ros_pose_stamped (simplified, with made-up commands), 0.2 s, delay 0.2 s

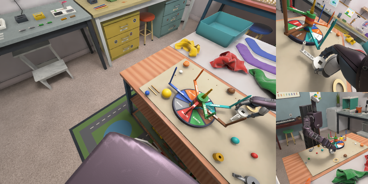R 545 -251 53, -21 7 -97, 31 95 0, 36, tips 12 15 104, 21 64 105, 5 64 105, -8 33 50, -18 33 45. Base. Camera 107 38 515, 43 32 -85, 59 -80 0
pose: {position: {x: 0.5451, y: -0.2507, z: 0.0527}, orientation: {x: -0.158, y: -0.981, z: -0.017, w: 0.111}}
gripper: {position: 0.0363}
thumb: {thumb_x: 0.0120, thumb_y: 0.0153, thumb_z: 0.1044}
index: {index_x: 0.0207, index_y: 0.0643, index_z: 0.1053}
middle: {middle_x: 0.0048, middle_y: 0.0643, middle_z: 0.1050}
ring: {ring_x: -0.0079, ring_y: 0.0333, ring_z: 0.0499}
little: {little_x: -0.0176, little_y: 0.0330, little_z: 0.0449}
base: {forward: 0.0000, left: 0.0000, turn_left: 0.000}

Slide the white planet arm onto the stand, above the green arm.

pose: {position: {x: 0.5414, y: -0.2446, z: 0.1473}, orientation: {x: -0.262, y: -0.959, z: -0.027, w: 0.109}}
gripper: {position: 0.0216}
thumb: {thumb_x: 0.0167, thumb_y: 0.0506, thumb_z: 0.0909}
index: {index_x: 0.0179, index_y: 0.0446, index_z: 0.1003}
middle: {middle_x: 0.0047, middle_y: 0.0462, middle_z: 0.0989}
ring: {ring_x: -0.0078, ring_y: 0.0343, ring_z: 0.0475}
little: {little_x: -0.0176, little_y: 0.0335, little_z: 0.0437}
base: {forward: 0.0001, left: 0.0001, turn_left: 0.001}
